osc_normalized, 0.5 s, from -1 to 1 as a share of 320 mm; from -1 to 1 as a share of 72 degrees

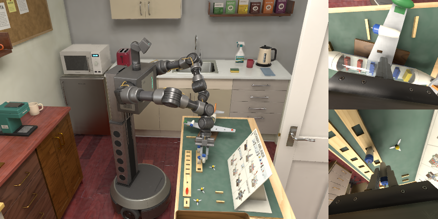R 634 -359 95, 7 -40 -91, 99 13 2, 20. L 545 11 120, 0 0 -100, 4 100 0, 0. Base. Camera 849 -1615 1080, -31 83 -46, 94 33 -2

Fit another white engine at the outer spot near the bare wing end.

[0.204, 0.342, 0.126, 0.393, -0.004, -0.032, 0.84, 0.000, 0.000, 0.000, 0.000, 0.000, 0.000, 1.00, 0.000, 0.000, 0.000]
